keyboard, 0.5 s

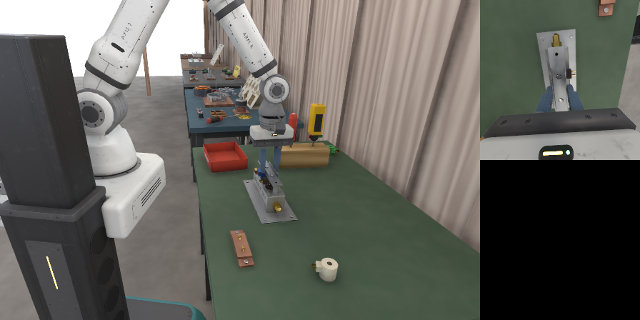R 90 357 750, 0 100 -1, -98 0 -20, 28. Base. Camera 1310, 1 41 91, 100 -2 0

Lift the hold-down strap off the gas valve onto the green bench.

> d1 r12 s1 x27
